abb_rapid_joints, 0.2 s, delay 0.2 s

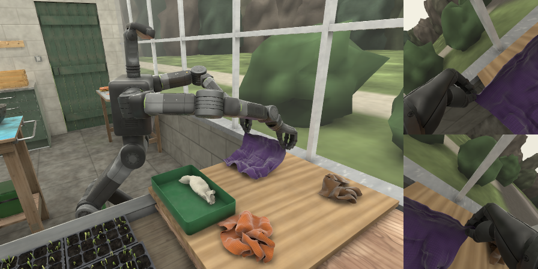R joints 99 33 -116 66 -94 29 -155, 690 -206 910, 13 5 -99, 95 30 14, 0, tips 14 40 125, 22 52 126, 4 49 126, -13 47 121, -28 49 109. L joints 100 13 -113 89 51 -76 105, 578 35 910, 13 4 -99, -95 -29 -14, 0, tips 15 -41 125, 22 -53 126, 4 -52 125, -13 -47 122, -28 -49 109. Torso joints 280. Base. Camera 197 -1184 1379, 10 93 -36, 99 -12 -4
T_ROB_R: MoveAbsJ [98.9,33.1,-115.5,66.4,-93.7,28.8,-155.1], vmax, fine, tool0;
T_ROB_R: g_MoveTo 0.0;
T_ROB_R: Set_thumb [14.2,40.0,125.0];
T_ROB_R: Set_index [22.2,51.6,126.0];
T_ROB_R: Set_middle [3.8,49.2,126.4];
T_ROB_R: Set_ring [-12.6,46.9,121.2];
T_ROB_R: Set_little [-27.9,48.9,108.7];
T_ROB_L: MoveAbsJ [100.5,12.9,-112.5,89.2,51.3,-75.9,105.1], vmax, fine, tool0;
T_ROB_L: g_MoveTo 0.0;
T_ROB_L: Set_thumb [14.5,-41.2,124.7];
T_ROB_L: Set_index [22.0,-52.5,126.0];
T_ROB_L: Set_middle [4.5,-51.6,125.5];
T_ROB_L: Set_ring [-12.7,-47.1,121.6];
T_ROB_L: Set_little [-27.9,-49.0,109.3];
Set_torso [280.1];
Set_base [0.0,0.0,0.0];

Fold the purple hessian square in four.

T_ROB_R: MoveAbsJ [98.7,32.3,-115.5,65.8,-93.9,28.8,-154.6], vmax, fine, tool0;
T_ROB_R: Set_thumb [15.9,52.2,121.0];
T_ROB_R: Set_index [20.9,44.1,123.2];
T_ROB_R: Set_middle [4.6,44.5,123.6];
T_ROB_R: Set_ring [-12.6,46.7,121.1];
T_ROB_L: MoveAbsJ [100.4,13.5,-112.6,89.1,51.1,-75.4,104.6], vmax, fine, tool0;
T_ROB_L: g_MoveTo 0.1;
T_ROB_L: Set_thumb [15.9,-52.6,120.8];
T_ROB_L: Set_index [20.7,-44.3,122.9];
T_ROB_L: Set_middle [4.7,-48.0,123.8];
T_ROB_L: Set_ring [-12.0,-46.5,121.7];
T_ROB_L: Set_little [-27.6,-49.4,109.2];
